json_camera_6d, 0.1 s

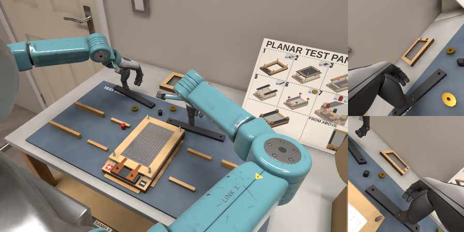R 71 7 810, 0 74 67, 41 -61 68, 38, tips 15 20 125, 21 74 125, 4 73 125. L -161 -118 949, 0 74 67, -61 53 -59, 38, tips 15 -20 124, 21 -74 125, 4 -73 125. Base. Camera 614, 0 -74 -67
{"right": {"position": [0.071, 0.007, 0.810], "rotation": [-0.910, -0.281, 0.305, 0.415, -0.609, 0.677], "gripper": 0.038, "thumb": [0.015, 0.020, 0.125], "index": [0.021, 0.074, 0.125], "middle": [0.004, 0.073, 0.125]}, "left": {"position": [-0.161, -0.118, 0.949], "rotation": [0.794, 0.406, -0.451, -0.607, 0.533, -0.589], "gripper": 0.038, "thumb": [0.015, -0.020, 0.124], "index": [0.021, -0.074, 0.125], "middle": [0.004, -0.073, 0.125]}, "base": [0.000, 0.000, 0.000]}

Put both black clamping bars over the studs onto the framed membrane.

{"right": {"position": [0.071, 0.018, 0.819], "rotation": [-0.910, -0.282, 0.305, 0.415, -0.609, 0.676], "gripper": 0.039, "thumb": [0.015, 0.020, 0.125], "index": [0.021, 0.074, 0.125], "middle": [0.004, 0.074, 0.125]}, "left": {"position": [-0.161, -0.107, 0.958], "rotation": [0.795, 0.406, -0.451, -0.607, 0.533, -0.590], "gripper": 0.038, "thumb": [0.015, -0.021, 0.124], "index": [0.021, -0.073, 0.125], "middle": [0.004, -0.073, 0.125]}, "base": [0.000, 0.000, 0.000]}
